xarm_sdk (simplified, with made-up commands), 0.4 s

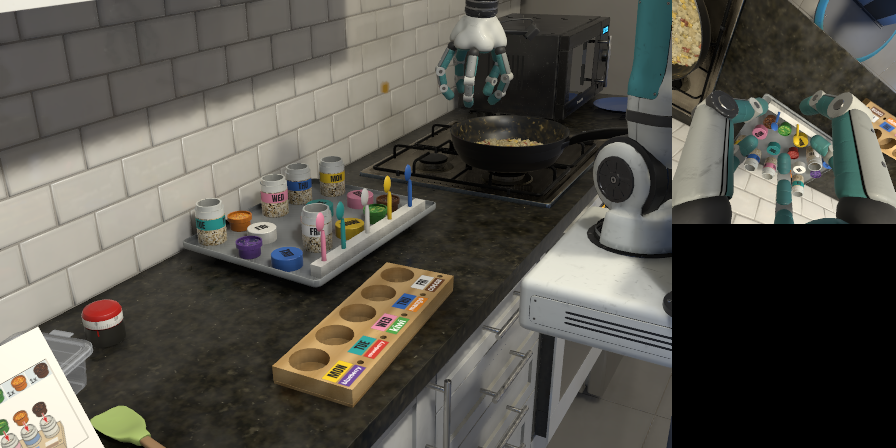R 434 -214 297, 10 -6 -99, 34 94 -2, 68, tips 0 -42 147, 40 -13 147, 25 34 147, -25 34 147, -40 -13 147. Base. Camera -143 1087 616, 53 -76 -38, -83 -56 -4
arm.set_servo_cartesian([434.4, -213.5, 297.2, -178.7, 6.8, 160.4])
arm.set_gripper_position(367)
arm.move_thumb(0.0, -42.0, 146.7)
arm.move_index(39.8, -12.8, 146.6)
arm.move_middle(24.8, 34.1, 146.9)
arm.move_ring(-24.8, 34.1, 146.9)
arm.move_little(-39.8, -12.8, 146.6)
base.move(0.0, 0.0, 0.0)

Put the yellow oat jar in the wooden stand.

arm.set_servo_cartesian([432.4, -213.2, 298.0, -178.7, 7.0, 160.4])
arm.set_gripper_position(368)
arm.move_thumb(0.0, -41.9, 147.2)
arm.move_index(40.3, -12.7, 147.1)
arm.move_middle(25.2, 33.6, 147.0)
arm.move_ring(-25.2, 33.6, 147.0)
arm.move_little(-40.3, -12.7, 147.1)
base.move(15.4, -3.0, 0.3)
